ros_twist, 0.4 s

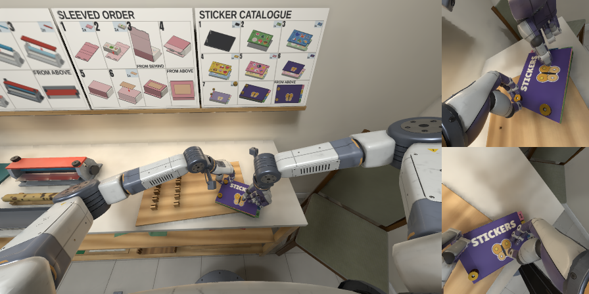R 394 -122 50, -7 56 -83, 11 -82 -57, 13, tips 15 33 124, 24 61 125, 6 60 125, -10 40 66, -21 39 59. L 482 -38 44, 1 -3 -100, -38 93 -4, 12, tips 16 -34 124, 23 -62 125, 6 -61 124, -10 -40 63, -21 -39 57. Base. Head -3 45. Camera 129 -3 622, 70 -3 -71, -4 -100 0

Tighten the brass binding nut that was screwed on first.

right_twist: {linear: {x: 0.000, y: 0.000, z: 0.000}, angular: {x: 0.00, y: 0.00, z: 0.00}}
right_gripper: {position: 0.019}
right_thumb: {thumb_x: 0.000, thumb_y: 0.000, thumb_z: 0.000}
right_index: {index_x: 0.000, index_y: 0.000, index_z: 0.000}
right_middle: {middle_x: 0.000, middle_y: 0.000, middle_z: 0.000}
right_ring: {ring_x: 0.000, ring_y: 0.000, ring_z: 0.000}
right_little: {little_x: 0.000, little_y: 0.000, little_z: 0.000}
left_twist: {linear: {x: 0.001, y: 0.000, z: 0.001}, angular: {x: 0.02, y: 0.00, z: -1.39}}
left_gripper: {position: 0.000}
left_thumb: {thumb_x: 0.000, thumb_y: -0.011, thumb_z: -0.006}
left_index: {index_x: -0.001, index_y: 0.012, index_z: -0.004}
left_middle: {middle_x: -0.002, middle_y: 0.006, middle_z: -0.002}
left_ring: {ring_x: 0.000, ring_y: 0.000, ring_z: -0.010}
left_little: {little_x: -0.001, little_y: -0.002, little_z: -0.009}
cmd_vel: {linear: {x: 0.000, y: 0.000}, angular: {z: 0.000}}
head: {pan: 0.00, tilt: 0.00}
